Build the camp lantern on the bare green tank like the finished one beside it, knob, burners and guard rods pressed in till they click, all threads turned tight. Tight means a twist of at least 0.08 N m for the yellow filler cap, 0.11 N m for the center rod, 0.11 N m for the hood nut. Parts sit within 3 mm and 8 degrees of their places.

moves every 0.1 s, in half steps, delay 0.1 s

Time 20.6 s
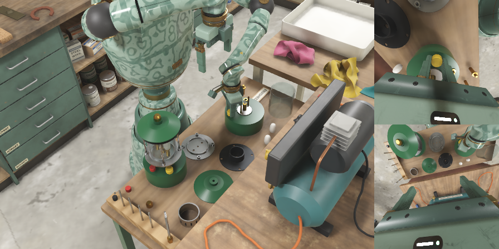C547 R509679481500600499563501578110e438635471 L524782532500600500471500596026e557699590

L498500501500556500500
L498502501500584500500
L498502501500604500500
L498502501500610500500
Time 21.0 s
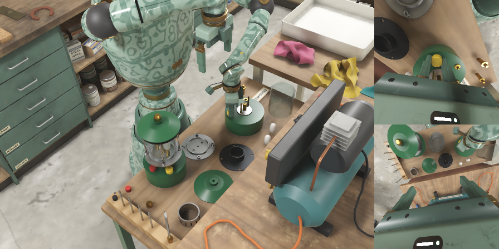C547 R509679481500600499563501578110e438635471 L524782532500600500509500600026e557700591

L498502501500612500500
L498502501500612500500
L500502503500610500500
L500502503500610500500
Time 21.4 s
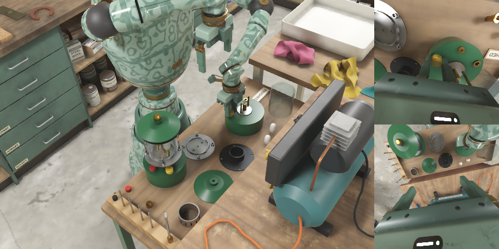C547 R509679481500600499563501578110e438635471 L524782531500600500578500562026e557701591

L500502503502612499500
L500502503502612499500
L500502503500610500500
L501502504500610500500
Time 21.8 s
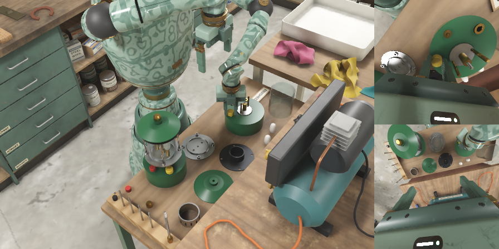C547 R509679481500600499563501578110e438635471 L524782531500600500599500487026e556702592

L501502504502612499500
L502502503502612499500
L502502503502610499500
L502502503502610499500
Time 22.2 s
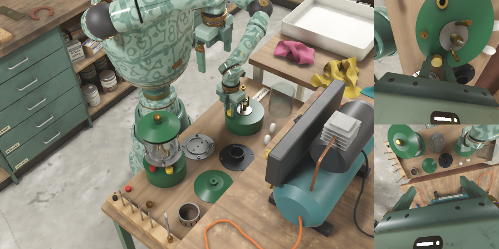C547 R509679481500600499563501578110e438635471 L524782532500600500550500414026e556704592

L502502503500612500500e502498499
L502502503502612499500
L503502500500612497500
L503502500499610498500
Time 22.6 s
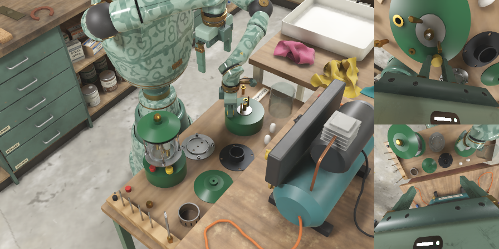C547 R509679481500600499563501578110e438635471 L524782532500600500482500402026e556703592

L503502500502602499500
L503502500500584497500
L503502500499558498500
L503502500500528500500
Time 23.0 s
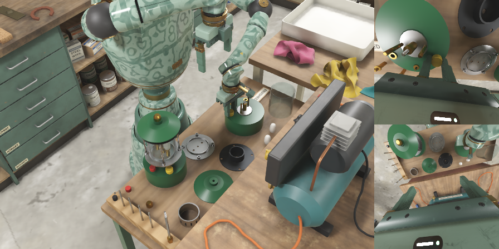C547 R509679481500600499563501578110e438635471 L524783532500600500421500438026e556704593

hold
hold
L502502499499498498510
hold
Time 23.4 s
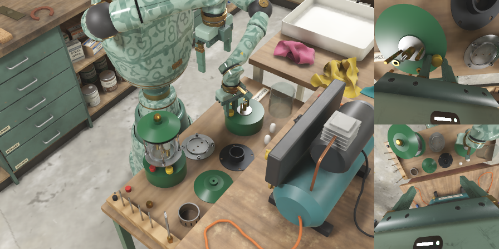C547 R509679481500600499563501578110e438635471 L524783532499600500414500449026e556704593

hold
L500500500502500499500
L498498501502498499500
L500498500500482500500
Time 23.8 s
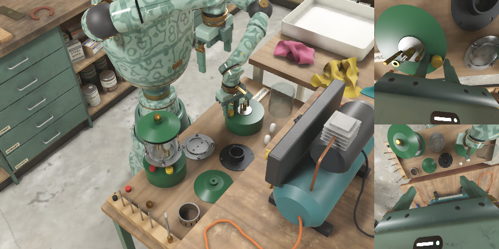C547 R509679481500600499563501578110e438635471 L524783532500600500414500448036e556705593

L501498502498458501500
L501498502500428500500
L498498501500404500500
L497498500500392500500
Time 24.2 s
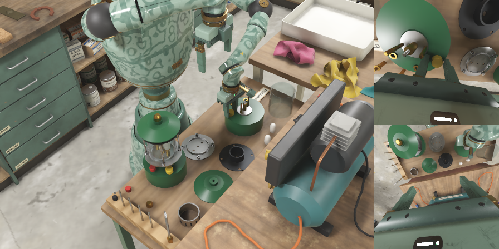C547 R509679481500600499563501578110e438635471 L524783532500600500433500426036e556704593

L498498501500388500500
L500500500500388500500
L500500500500388500500
L500498500500388500500
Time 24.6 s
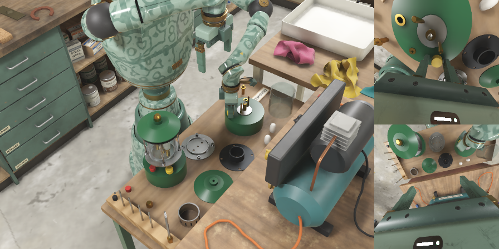C547 R509679481500600499563501578110e438635471 L524783532500600500506500400036e556703592

L498498501500388500500
L498500501500390500500
L500500500499390498500
L500498500499388498500
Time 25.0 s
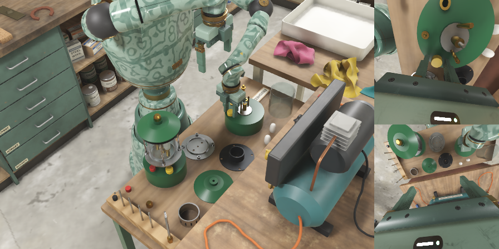C547 R509679481500600499563501578110e438635471 L524783532500600501577501436036e556703592

L498498501498388501500
L498500501498388501500
L501500502500388500500
L500500500500388500500
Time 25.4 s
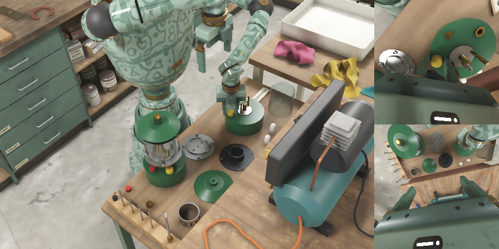C547 R509679481500600499563501578110e438635471 L524783532500600500599500511036e557702591

L500498500498390501500
L498498501498390501500
L500498503500388500500
L500500500500388500500
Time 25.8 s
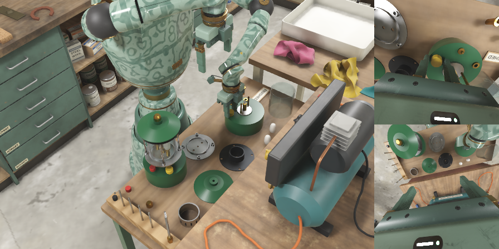C547 R509679481500600499563501578110e438635471 L524782532500600500560500580036e557701591

L500500500500390500500
L500500500500406500500
L498498501500428500500
L498498501500458500500
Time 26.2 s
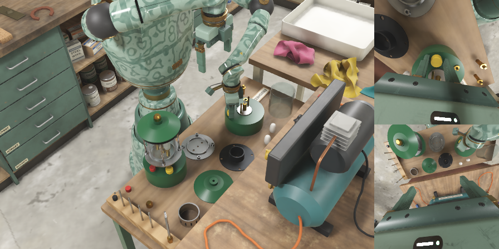C547 R509679481500600499563501578110e438635471 L524783532500600501488500599036e557700590

L498500501500484500464
hold
hold
hold
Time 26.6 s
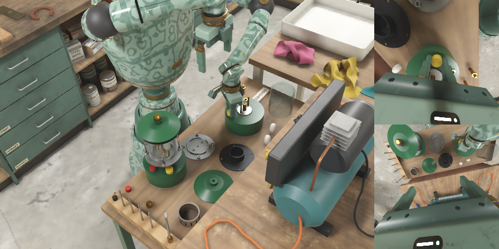C547 R509679481500600499563501578110e438635471 L524783532500600501470499595026e557699590

L498500501500502500500
L498500501500520500500
L498500501500544500500
L498500501500572500500
L498502501500594500500
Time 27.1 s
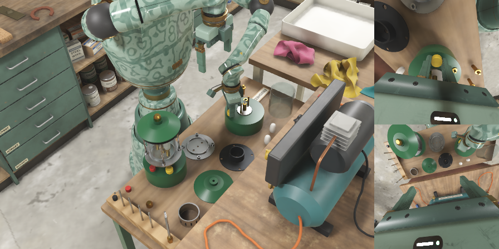C547 R509679481500600499563501578110e438635471 L524783532500600501484500599026e557700590

L498502501500606500500e500500500
L498502501500610500500
L498502501500612500500
L498502501500612500500
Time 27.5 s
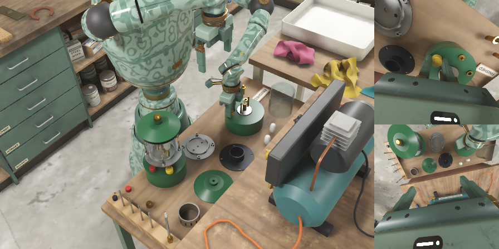C547 R509679481500600499563501578110e438635471 L524783532500600500554500584026e557700591

L500502503500612500500
L500502503502612499500
L500502503502612499500
L500502503500610500500
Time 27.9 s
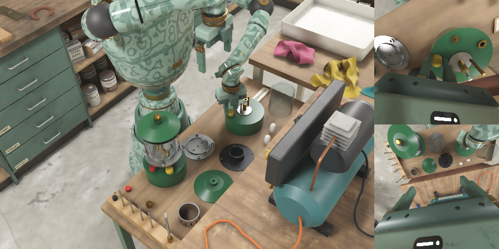C547 R509679481500600499563501578110e438635471 L524783532500600500598500518026e557701591

L500502503502610499500
L501502502502610499500
L501502502502612499500
L501502502502612499500
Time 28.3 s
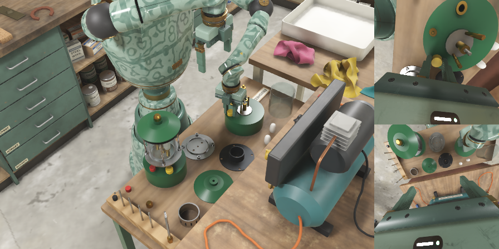C547 R509679481500600499563501578110e438635471 L524783532500600500581500442026e557702592

L501502502502612499500
L501502502502610499500
L501502502500610500500
L501502502500612500500
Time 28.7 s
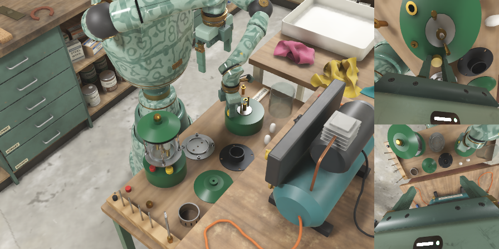C547 R509679481500600499563501578110e438635471 L524783532500600500513500401026e556704592

L501502502499612498500
L503502500499610498500
L503502500502594499500
L503502500500570500500
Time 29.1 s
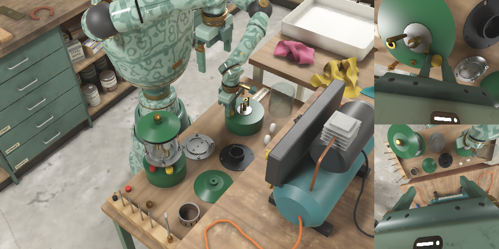C547 R509679481500600499563501578110e438635471 L524783532500600500438500422026e556705593

L502502499499540498500
L502502499499516498500
L502502499500504500500
hold
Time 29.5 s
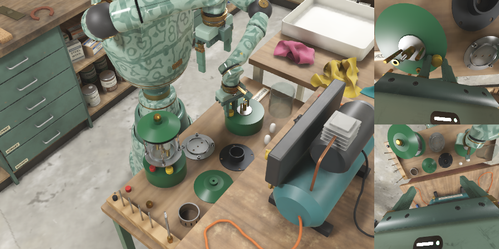C547 R509679481500600499563501578110e438635471 L524783532500600500415500447026e556705593

hold
L500500500500500500500
hold
hold
hold
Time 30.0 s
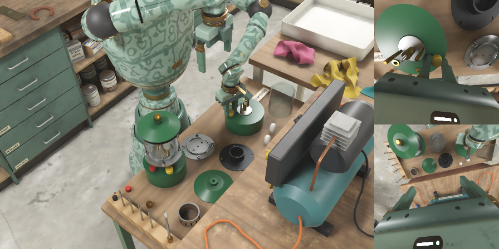C547 R509679481500600499563501578110e438635471 L524783532500600500414500448026e556705593

L500500500500500500510
hold
hold
L500498500500484500500
L500498500499460498500
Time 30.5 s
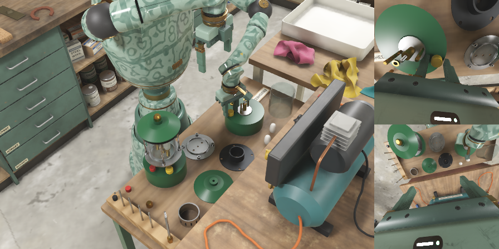C547 R509679481500600499563501578110e438635471 L524783532500600501414500448036e556705593

L500498500499432498500
L500500500500408500500
L501500502500394500500
L500500503500390500500
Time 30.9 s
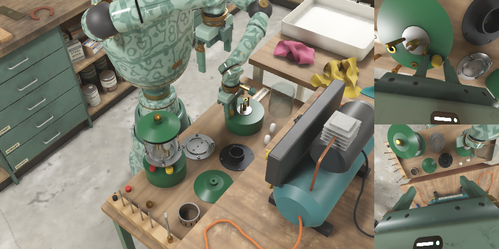C547 R509679481500600499563501578110e438635471 L524783532500600500446500416036e556705593

L498498501498390501500
L500498500498388501500
L500500500500388500500
L498500501500388500500
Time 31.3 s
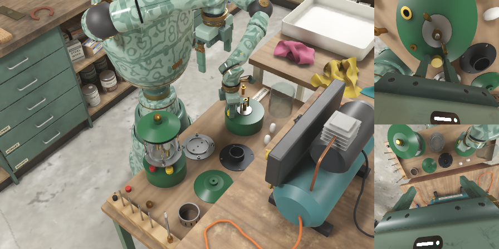C547 R509679481500600499563501578110e438635471 L524783532500600500523500403036e556704593

L498498501500390500500
L500498500500390500500
L500500500500388500500
L498500501500388500500
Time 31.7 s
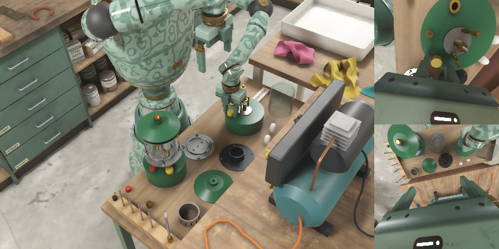C547 R509679481500600499563501578110e438635471 L524783532500600500586500449036e556703592

L498500501500388500500
L500498500498390501500
L500498500498390501500
L500498500500390500500
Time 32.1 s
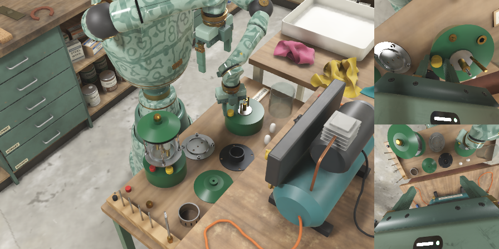C547 R509679481500600499563501578110e438635471 L524783532500600500596500527036e557702592

L498500501500388500500
L498500501500388500500
L498500501500388500500
L500498500500390500500
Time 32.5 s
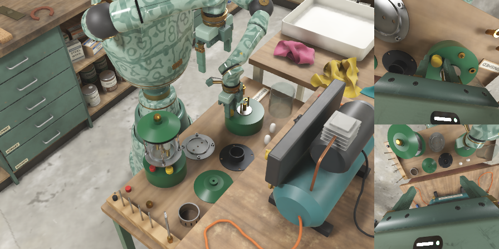C547 R509679481500600499563501578110e438635471 L524783532500600500547500589036e557701591

L500498500497404500500
L500500500497424500500
L501500502500452500500
L500498500500478500464
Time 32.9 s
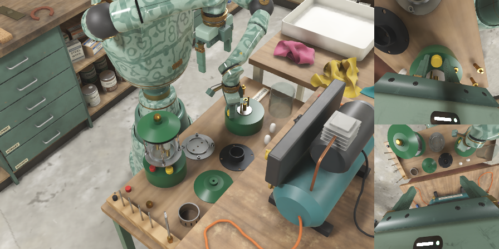C547 R509679481500600499563501578110e438635471 L524783532500600500475500597036e557701591

hold
hold
hold
hold
L498500501500516500500
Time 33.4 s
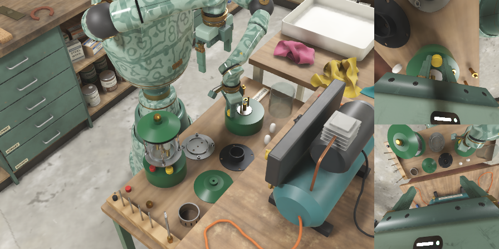C547 R509679481500600499563501578110e438635471 L524783532500600500470500595026e557700591

L498502501500538500500
L498506501500566500500
L498508501500592500500
L498508501500606500500
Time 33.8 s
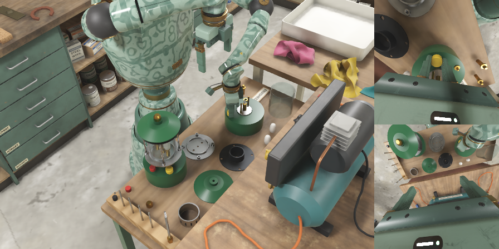C547 R509679481500600499563501578110e438635471 L524783532500600500504500600026e557701591

L498510501500612500500
L498510501500612500500
L498508501500612500500
L500508503502612499500
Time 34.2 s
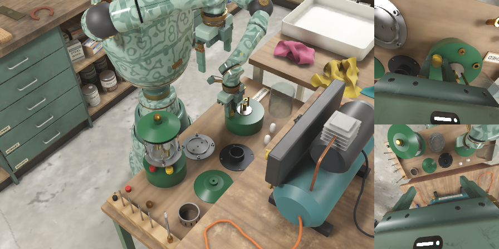C547 R509679482500600499563501578110e438635471 L524783532500600500574500567026e557702591

L500510503502612499500
L500510503502612499500e499502498
L500510503502612499500
L501510504502612499500
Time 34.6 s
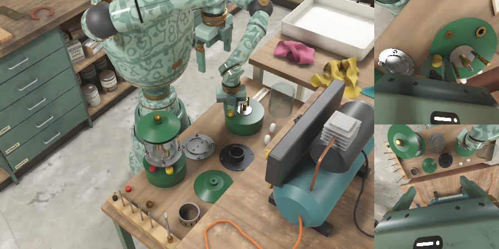C547 R509679481500600499563501578110e438635471 L524783531500600500598500482026e557702591

L501510504502612499500
L501510504502612499500
L502510503500612497500
L502510503500612497500
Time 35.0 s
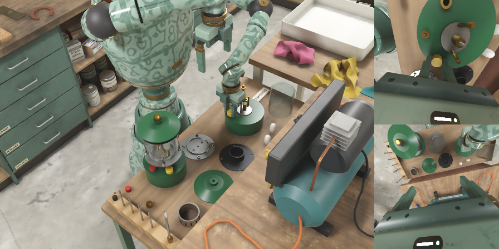C547 R509679481500600499563501578110e438635471 L524783532499600500563500423026e556703592

L502508503500612497500
L502508503502612499500
L501508502502612499500
L503510500500604500500
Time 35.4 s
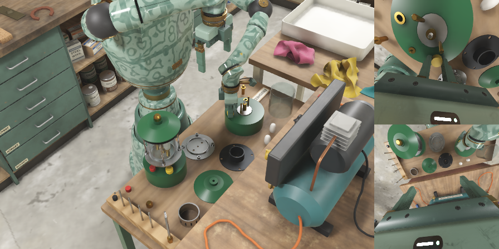C547 R509679481500600499563501578110e438635471 L524783532500600500488500401026e556704592

L503510500500590500500
L503510500500576497500
L503508500500566497500
L503508500500556500500
